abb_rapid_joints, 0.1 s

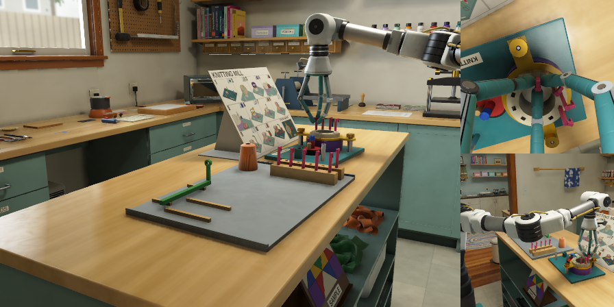R joints 99 71 -79 65 -98 103 -36, 559 -580 104, 1 -4 -100, -88 -48 1, 6, tips 0 -9 199, 9 5 200, -8 5 200. Torso joints 280. Camera 278 780 311, 39 -89 -23, -92 -40 -1
MoveAbsJ [99.1,70.7,-79.1,64.7,-98.0,102.5,-35.7], vmax, fine, tool0;
g_MoveTo 6.4;
Set_thumb [0.0,-9.3,199.4];
Set_index [8.9,5.3,199.8];
Set_middle [-8.0,4.6,200.0];
Set_torso [279.6];

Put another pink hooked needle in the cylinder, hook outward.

g_MoveTo 10.2;
Set_thumb [0.0,-11.9,198.9];
Set_index [10.9,6.2,199.3];
Set_middle [-10.0,5.5,199.5];
